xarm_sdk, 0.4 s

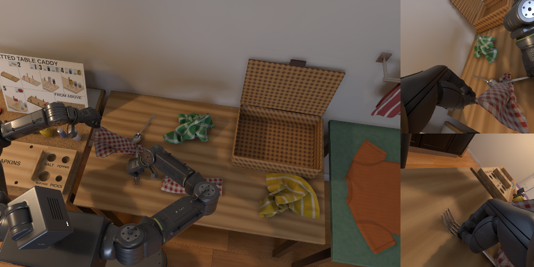R 407 -86 19, 0 1 -100, -27 96 1, 0, tips 10 35 99, 18 39 104, 3 39 103, -10 40 101, -23 44 92. L 515 71 232, 1 0 -100, -71 71 -1, 0, tips 12 -37 105, 18 -44 106, 3 -43 106, -10 -38 102, -23 -40 92. Base. Camera -51 -435 1420, 45 6 -89, 15 -99 1
right.set_servo_cartesian([406.9, -86.0, 18.9, 179.6, 0.3, -164.5])
right.set_gripper_position(0)
right.move_thumb(10.3, 34.6, 99.0)
right.move_index(18.3, 38.8, 104.4)
right.move_middle(2.7, 39.1, 103.3)
right.move_ring(-9.7, 40.1, 100.7)
right.move_little(-23.3, 44.1, 92.1)
left.set_servo_cartesian([514.6, 70.8, 231.7, -179.7, 0.2, -135.1])
left.set_gripper_position(0)
left.move_thumb(11.5, -36.5, 104.7)
left.move_index(18.3, -44.2, 106.1)
left.move_middle(2.9, -43.1, 106.2)
left.move_ring(-10.4, -38.3, 102.4)
left.move_little(-22.8, -40.0, 91.7)
base.move(0.0, 0.0, 0.0)

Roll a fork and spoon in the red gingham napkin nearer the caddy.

right.set_servo_cartesian([407.4, -87.1, 14.8, 179.7, -0.1, -164.4])
right.move_thumb(8.7, 34.6, 99.6)
right.move_index(18.8, 38.9, 104.2)
right.move_middle(2.5, 41.5, 105.5)
right.move_ring(-10.1, 42.1, 101.9)
right.move_little(-23.2, 44.1, 92.1)
left.set_servo_cartesian([515.3, 70.7, 231.6, -179.8, 0.2, -135.2])
left.move_thumb(17.2, -71.7, 83.5)
left.move_index(15.4, -21.5, 94.9)
left.move_middle(4.0, -31.5, 99.8)
left.move_ring(-10.4, -38.9, 102.4)
left.move_little(-23.2, -40.2, 91.7)
base.move(-0.1, -0.1, 0.0)
